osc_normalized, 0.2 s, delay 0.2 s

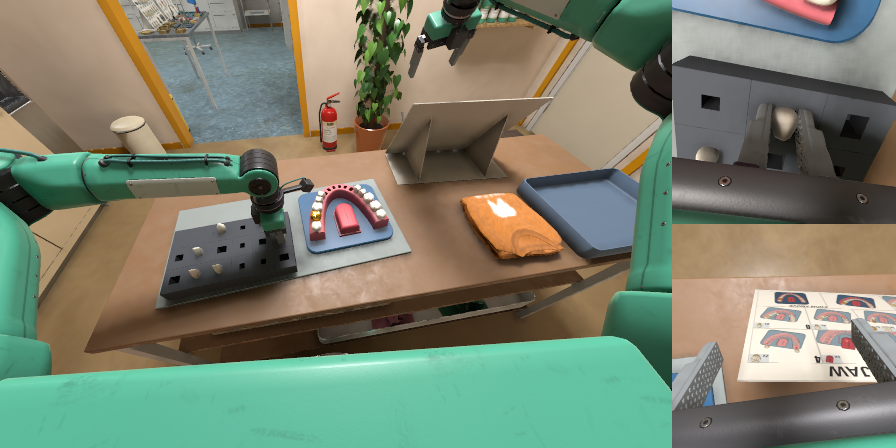R 821 -308 341, 42 -4 -91, 23 -96 15, 110. L 490 121 60, 1 0 -100, -98 -19 -1, 21. Base. Camera 131 -5 547, 62 -4 -78, -6 -100 0

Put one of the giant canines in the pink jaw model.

[0.000, 0.000, 0.000, 0.000, 0.000, 0.000, -1.00, 0.006, -0.007, 0.172, 0.000, 0.001, -0.021, 1.00, 0.000, 0.000, 0.000]
